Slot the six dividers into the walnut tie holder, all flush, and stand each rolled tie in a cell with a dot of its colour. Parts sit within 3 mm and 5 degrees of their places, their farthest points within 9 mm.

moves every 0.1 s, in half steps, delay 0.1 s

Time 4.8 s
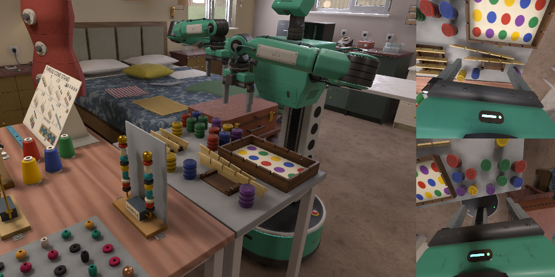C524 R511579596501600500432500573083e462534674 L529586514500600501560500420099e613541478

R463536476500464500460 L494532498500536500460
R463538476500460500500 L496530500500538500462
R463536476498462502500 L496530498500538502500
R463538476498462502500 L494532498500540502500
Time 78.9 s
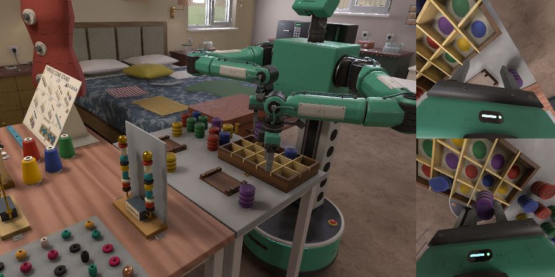C524 R559615535501600501401501517035e493562599 L554624476500600501488501401073e644564454

R552500406498496500500 L435502423
R548504412e563496427 L439502429e444496512
R539508428498498500500 L451502442e450494512
R528506449498498500500 L464500458e460504512
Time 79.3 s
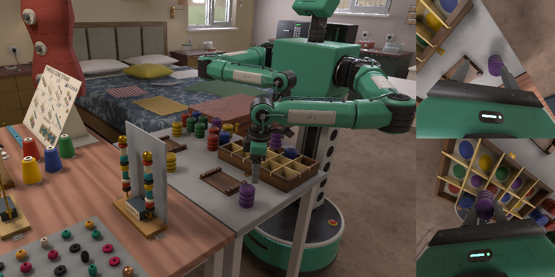C524 R571615515501600501401501514035e506561581 L541625459500600501488501401073e633565456

R513504475498498500500 L481500481e476506507
R504500492 L492498494
hold
hold
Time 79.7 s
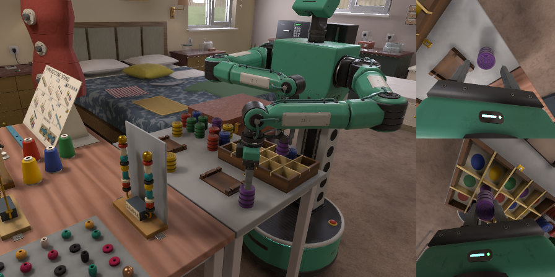C524 R575617508501600501401501513035e512562576 L536626453500600501488501401073e629565457

R500498504 L502498504
hold
R500498504
R498498506
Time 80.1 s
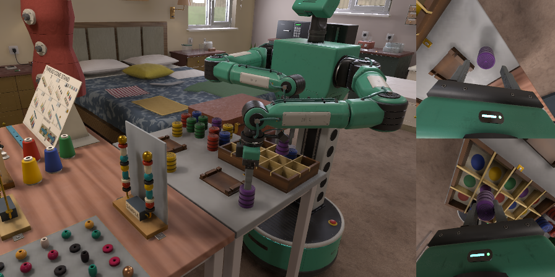C524 R574617508501600500401501513035e512562576 L536625453500600501488500401073e629564457

hold
hold
hold
R502516502 L502518502
